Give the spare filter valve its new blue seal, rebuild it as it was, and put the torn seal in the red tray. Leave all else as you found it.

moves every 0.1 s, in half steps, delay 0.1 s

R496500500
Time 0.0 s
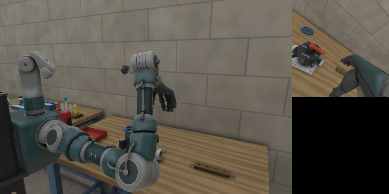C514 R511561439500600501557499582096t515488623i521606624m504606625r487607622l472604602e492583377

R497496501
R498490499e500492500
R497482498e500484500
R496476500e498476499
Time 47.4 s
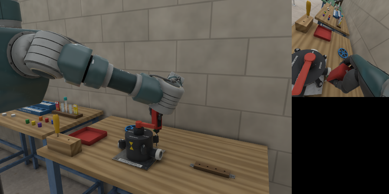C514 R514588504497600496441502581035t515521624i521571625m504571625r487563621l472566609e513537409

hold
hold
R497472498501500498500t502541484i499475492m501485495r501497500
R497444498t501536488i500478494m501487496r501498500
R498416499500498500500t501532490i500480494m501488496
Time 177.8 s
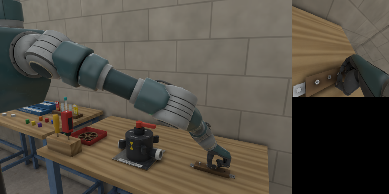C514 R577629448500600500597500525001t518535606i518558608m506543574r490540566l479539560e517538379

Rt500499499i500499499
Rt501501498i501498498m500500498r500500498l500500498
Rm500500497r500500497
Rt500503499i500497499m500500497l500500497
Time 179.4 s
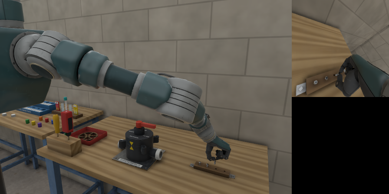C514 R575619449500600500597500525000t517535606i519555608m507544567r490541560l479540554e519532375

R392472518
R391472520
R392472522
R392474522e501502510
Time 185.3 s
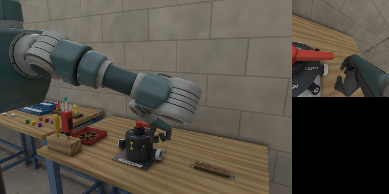C514 R519605461498600502591501541009t517530607i518565608m507543574r490540566l479539559e518533374

R600518487504474500500
R601518485505474503500
R601518485505474503500
R601518485506474501500e504482498
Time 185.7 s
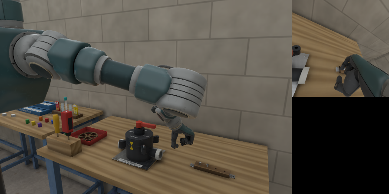C514 R541609458495600504581502559009t517530607i518565608m507543574r490540566l479539559e518526366

R596518487504474500500
R589514487504476500500
R576516489504478500500
R563524491504482500500
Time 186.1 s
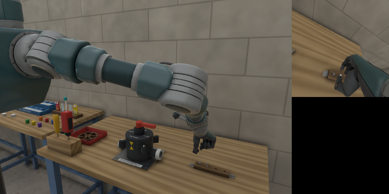C514 R562613455493600505569501572009t517530607i518565608m507543574r490540566l479539559e519524368

R545534494503486499500
R523538497501492498500
R501534498
R493518500500498500500
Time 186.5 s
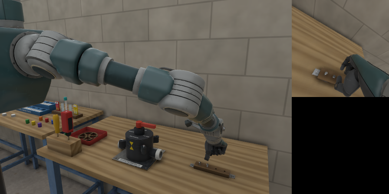C514 R571621454492600506563500578009t517530607i518565608m507543574r490540566l479539559e519528373

R494504499
hold
hold
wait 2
R493496500
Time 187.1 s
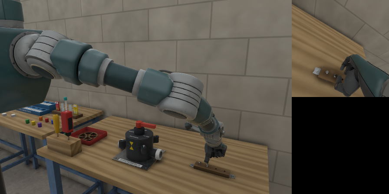C514 R570622454492599506562500578009t517530607i518565608m507543574r490540566l479539559e519530375

hold
R493496500
hold
hold
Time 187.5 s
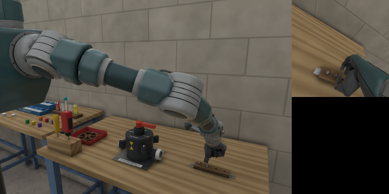C514 R570622454492599506562500578009t517530607i518565608m507543574r490540566l479539559e519529374

R496500500
R496510500
R494520499
R493522500
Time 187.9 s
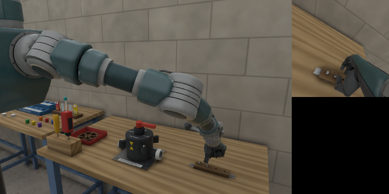C514 R570623454492599506562500578009t517530607i518565608m507543574r490540566l479539559e519530375

R496518500
R496516500
R496512500
R496506500
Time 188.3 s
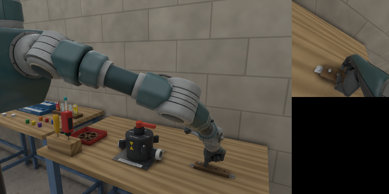C514 R570628454492599506562500578009t517530607i518565608m507543574r490540566l479539559e518533377

hold
hold
Rt500503500i500497500
Rt500505500i500495500
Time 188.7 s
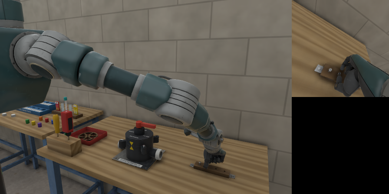C514 R570629454492599506562500578009t517530607i518564608m507543574r490540566l479539559e518534377

Ri500495500
Ri501494500
Ri501494500
Rt500501500i501494500
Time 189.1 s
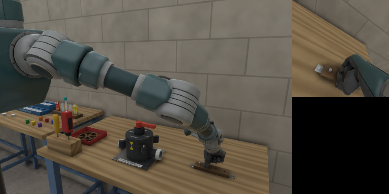C514 R570629454492599506562500578001t517535607i519558608m507543574r490540566l479539559e518534377

Rt500498499i500499499
Rt500501498i500498498m500500499r500500499l500500499
Rt500502498m500500497r500500497l501500497
Rt500503499i500497499
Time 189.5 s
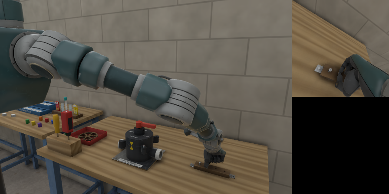C514 R570629454492599506562500578000t517534606i519555607m507543573r490540565l478539559e518534377

Rm500500497r500500497l501500497
R496494500m500500497r500500497
R495490501m500500497l500501498
R495484501t501503499i501496499m500500497r500501498
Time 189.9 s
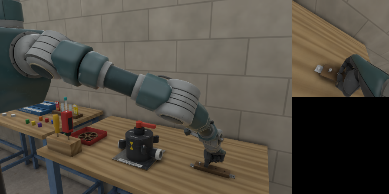C514 R570629454492599506562500578000t517534606i519554608m507544569r490540561l479539555e518534377

R496478500
R496472500
R494468499r499501499l500501499
R489460503500496500500
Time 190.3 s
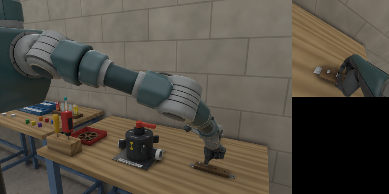C514 R570624454492599506562500578000t518534607i519554609m507544567r490541560l479540554e519532376

R483452509500492500500
R459456527500482500500e506480497
R435466543500472500500
R422470554500466500500
